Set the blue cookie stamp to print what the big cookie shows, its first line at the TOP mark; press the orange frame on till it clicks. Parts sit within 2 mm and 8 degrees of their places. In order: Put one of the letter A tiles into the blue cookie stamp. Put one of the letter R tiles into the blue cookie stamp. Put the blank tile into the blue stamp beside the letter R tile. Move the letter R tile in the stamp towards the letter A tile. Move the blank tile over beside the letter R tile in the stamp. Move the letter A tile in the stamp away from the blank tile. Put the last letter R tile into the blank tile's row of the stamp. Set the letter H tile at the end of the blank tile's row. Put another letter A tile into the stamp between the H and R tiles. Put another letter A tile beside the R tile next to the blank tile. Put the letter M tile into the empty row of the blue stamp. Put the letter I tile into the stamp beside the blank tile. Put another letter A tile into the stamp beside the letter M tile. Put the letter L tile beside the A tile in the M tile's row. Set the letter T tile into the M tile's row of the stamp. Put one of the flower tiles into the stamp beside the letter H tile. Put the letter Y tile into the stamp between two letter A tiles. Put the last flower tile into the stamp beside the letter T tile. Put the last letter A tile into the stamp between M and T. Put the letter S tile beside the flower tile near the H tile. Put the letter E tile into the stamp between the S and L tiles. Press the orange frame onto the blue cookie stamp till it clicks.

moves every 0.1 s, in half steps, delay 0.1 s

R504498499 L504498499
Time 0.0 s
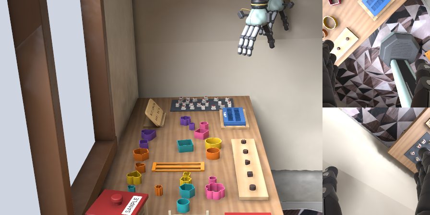C519 R620601779500600499421499438126t500425645i523574647m500574647r477574647e693519753 L583598680500600500579500561126t500576645i523426647m500426647r477426647e599497610

Ri500503499r500503499
Ri500511495r500511495
Ri500517491r500517491
Ri500521487r500521487
Ri500516489r500516489
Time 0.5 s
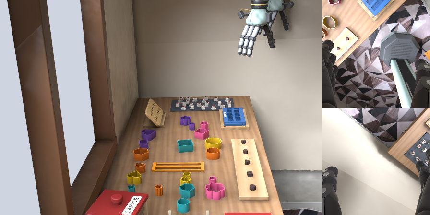C519 R620601779500600499421499438126t500425645i523583643m500574647r477583643e693519753 L583598680500600500579500561126t500576645i523426647m500426647r477426647e599497610

Ri500511492r500511492
Ri500507495r500507495
Ri500505496r500505496
hold
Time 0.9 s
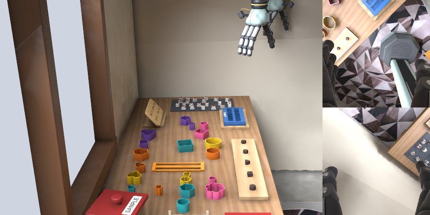C519 R620601779500600499421499438126t500424645i523600631m500574647r477600631e693519753 L583598680500600500579500561126t500576645i523426647m500426647r477426647e599497610

Rt500504500m500496500
Rt500507500m500493500
Rt500510500m500491500
Rt500511500m500490500
Rt500509500m500490500
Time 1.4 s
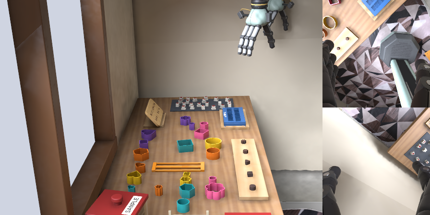C519 R620601779500600499421499438121t500430645i523600632m500568647r477600632e693519753 L583598680500600500579500561126t500576645i523426647m500426647r477426647e599497610

Rt500508499m500489499
Rt500506499m500489499
Rt500506500m500489500
Rt500507500m500490500
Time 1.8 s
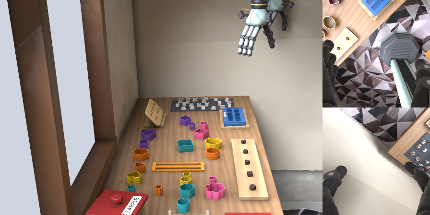C519 R620601779500600499421499438094t500441645i523600632m500553646r477600632e693519753 L583598680500600500579500561126t500576645i523426647m500426647r477426647e599497610

Rt500508500m500489500
Rt500509500m500489500
Rt500509500m500488500
Rt500509500m500488500
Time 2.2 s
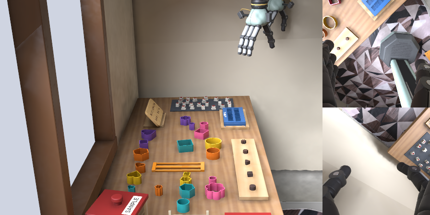C519 R620601779500600499421499438074t500449645i523600632m500540646r477600632e693519753 L583598680500600500579500561126t500576645i523426647m500426647r477426647e599497610

Rt500509500m500488500
Rt500508500m500488500
Rt500509500m500489500
Rt500510500m500495500
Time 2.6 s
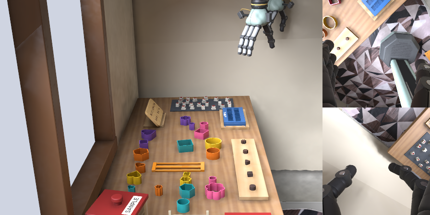C519 R620601779500600499421499438050t500458645i523600632m500526647r477600632e693519753 L583598680500600500579500561126t500576645i523426647m500426647r477426647e599497610

Rt500511500m500495500
Rt500512499
Rt500512499m500498500
Rt500505499i500502498m500493498r500502498
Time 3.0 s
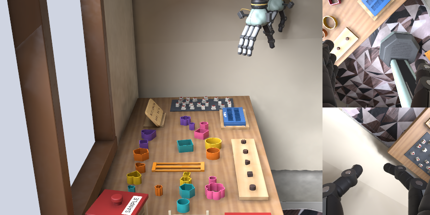C519 R620601779500600499421499438032t500469645i523600632m500519647r477600632e693519753 L583598680500600500579500561126t500576645i523426647m500426647r477426647e599497610

Rt500515495i500500499m500477490r500500499
Rt500502500i500503497m500501500r500503497
Rt500503501
Ri500506494r500506494
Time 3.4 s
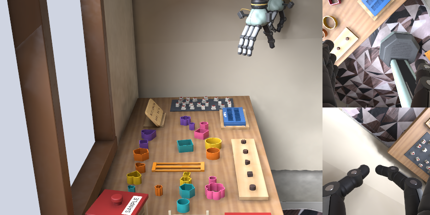C519 R620601779500600499421499438009t500480643i523598633m500506642r477598633e693519753 L583598680500600500579500561126t500576645i523426647m500426647r477426647e599497610

Ri500504496r500504496
Rm500502501
Ri500504496r500504496
Ri500504496r500504496
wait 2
R508498498i500504496r500504496
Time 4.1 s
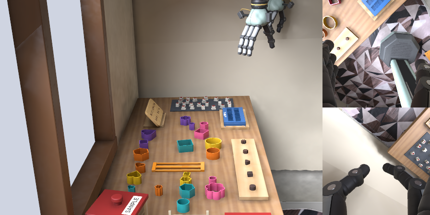C519 R620601779500600499421499438021t500480645i523598633m500518647r477598633e693519753 L583598680500600500579500561126t500576645i523426647m500426647r477426647e599497610

hold
hold
R506498499
Ri500504496r500504496
L502496500
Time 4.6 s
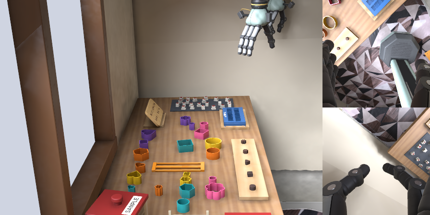C519 R621601778500600499421499438021t500480645i523598633m500518647r477598633e693519753 L583598680500600500579500561126t500576645i523426647m500426647r477426647e599497610

R504490499e495496497 L502488500e499490506
R504474499e495480497 L504474499e497474507
R504456499i500504496r500504496e495464497 L504458499e497462505
R504448499e495458495 L504448499e501456504
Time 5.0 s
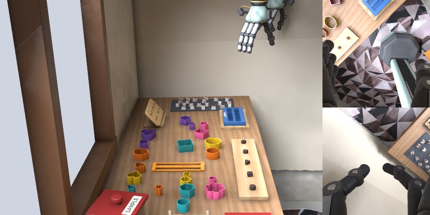C519 R621598778500600499421499438021t500480645i523598633m500518647r477598633e693516753 L583595680500600500579500561126t500576645i523426647m500426647r477426647e599495610

R506448499e494460493 L504446499e503454504
R504452499e493462495 L504452499e501458506
R504458499i500504496r500504496e493464497 L502458500e497460507
R504466499e494468501 L502466500e493462508
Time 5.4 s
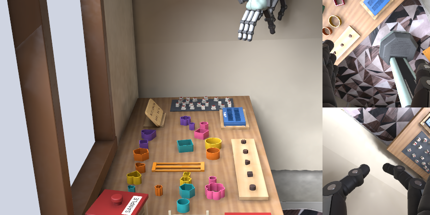C519 R621587778500600499421499438021t500480645i523597634m500518647r477597634e693506752 L583584680500600500579500561126t500576645i523426647m500426647r477426647e600485610

R504480499e495478503 L502478500e491472508
L504492499
hold
Ri500504497r500504497
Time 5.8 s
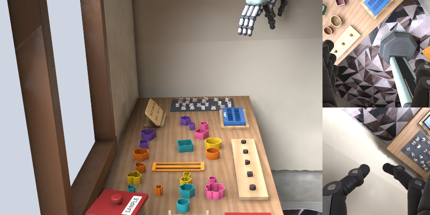C519 R621583778500600499421499438021t500480645i523597634m500518647r477597634e693500753 L583580680500600500579500561126t500576645i523426647m500426647r477426647e599479610

hold
hold
Ri500504496r500504496 B501501502
B504503509
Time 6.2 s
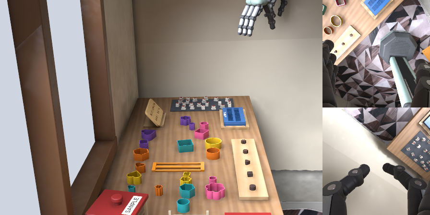C519 R621583778500600499421499438021t500480645i523600632m500518647r477600632e693501753 L583580680500600500579500561126t500576645i523426647m500426647r477426647e599479610

Ri500504497r500504497 B508507518
Ri500503498r500503498 B513511528
Ri500503497r500503497 B517515537
B520519546
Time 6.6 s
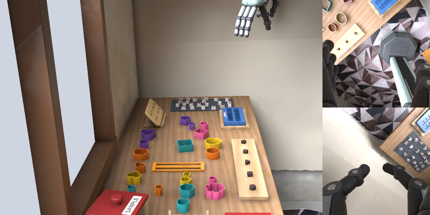C519 R611583775500600499424499435021t500480645i523602630m500518647r477602630e684501753 L578579674500600500576500565126t500576645i523426647m500426647r477426647e597479605

Ri500502498r500502498 B523523554
B526525561
B529527567
B530530571
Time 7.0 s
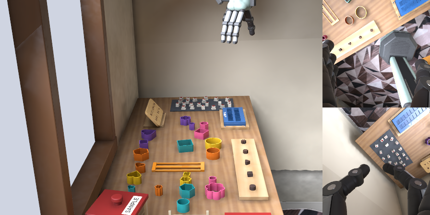C519 R574583754500600499438499422021t500480645i523601631m500518647r477601631e655501748 L560580649500600500563500578126t500576645i523426647m500426647r477426647e592479588

B532532576
B533533579
B533533580
B534534581
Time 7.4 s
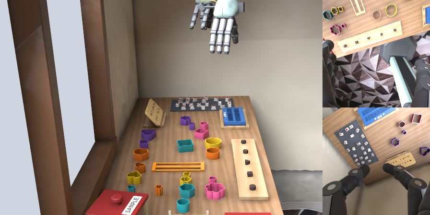C519 R539583725500600499455499411021t500480645i523601631m500518647r477601631e615501733 L546580619500600500545500589126t500576645i523426647m500426647r477426647e591479563

B533533579
B532532577
B531530574
B530528569
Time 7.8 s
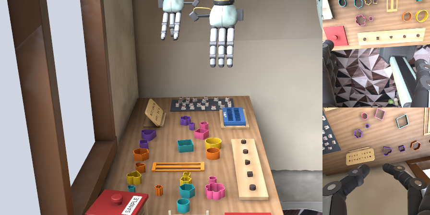C519 R506583681501600499478500402021t500480645i523601631m500518647r477601631e578500707 L539580580500600500523500597126t500576645i523426647m500426647r477426647e596479536

B527526564
B524523556
B521521550
B518517542
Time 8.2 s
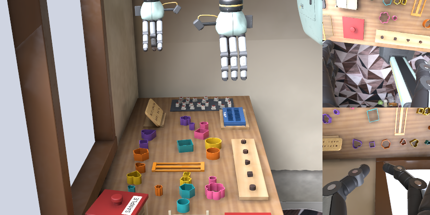C519 R486583637501600500499500400021t500480645i523601631m500518647r477601631e554500681 L540580545500600500501500600126t500576645i523426647m500426647r477426647e604479517

B514513533
B511509524
B506505514
hold
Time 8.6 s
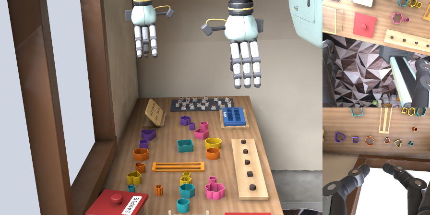C519 R481583617501600500509500400021t500480645i523601631m500518647r477601631e543500665 L543580531500600500492500600126t500576645i523426647m500426647r477426647e610479507

hold
hold
hold
hold
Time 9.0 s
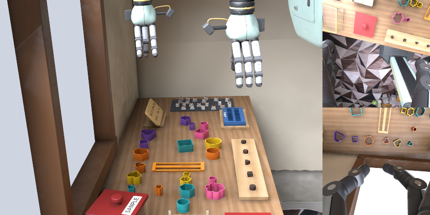C519 R481582617501600499509499400021t500480645i523601631m500518647r477601631e542500664 L544579531500600500492500600126t500576645i523426647m500426647r477426647e611479506

hold
hold
R504498504
hold
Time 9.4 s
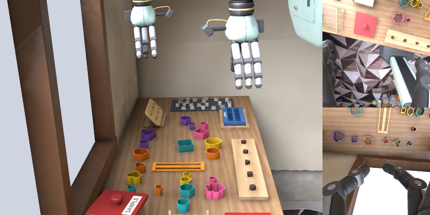C519 R481583616501600500509500400021t500480645i523601631m500518647r477601631e542501663 L543580530500600500492500600126t500576645i523426647m500426647r477426647e611479506

hold
E497500
E484500
E462501
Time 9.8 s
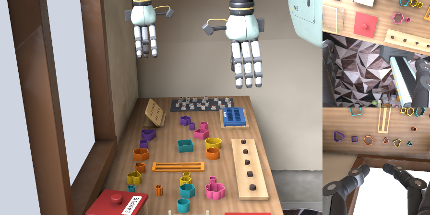C519 R481583616501600499509499400021t500480645i523601631m500518647r477601631e542501663 L543580531500600500492500600126t500576645i523426647m500426647r477426647e611479506

E433502
E405502
E379503
E358503
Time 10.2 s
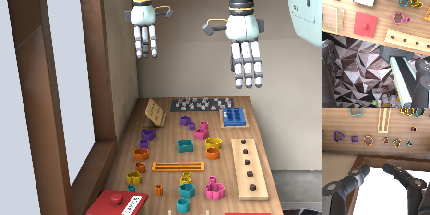C519 R481583616501600499509499400021t500480645i523601631m500518647r477601631e542501663 L543580530500600500492500600126t500576645i523426647m500426647r477426647e611479506

E343504
E333504
E331504
E336504
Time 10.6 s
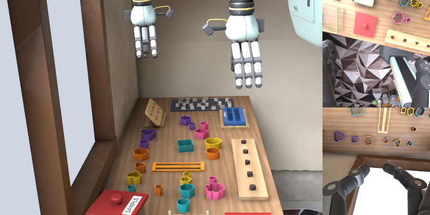C519 R481583616501600499509499400021t500480645i523601631m500518647r477601631e542501663 L543580530500600500492500600126t500576645i523426647m500426647r477426647e611479506

E347504
E364503
E386502
E414502
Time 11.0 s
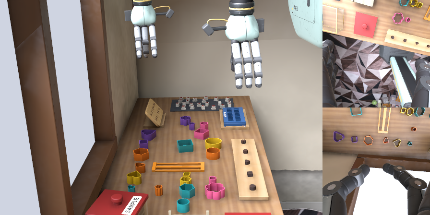C519 R481583616501600499509499400021t500480645i523601631m500518647r477601631e542501663 L543580530500600500492500600126t500576645i523426647m500426647r477426647e611479506

E446501
hold
hold
hold
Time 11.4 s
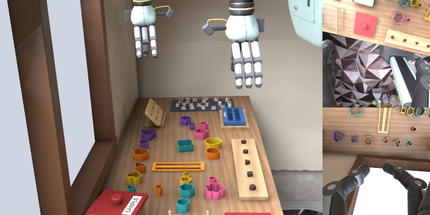C519 R481583616501600499509499400021t500480645i523601631m500518647r477601631e542501663 L543580530500600500492500600126t500576645i523426647m500426647r477426647e611479506

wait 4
R503500504
R504504509500498500500
R505514516499496497500
R506524523500494496500
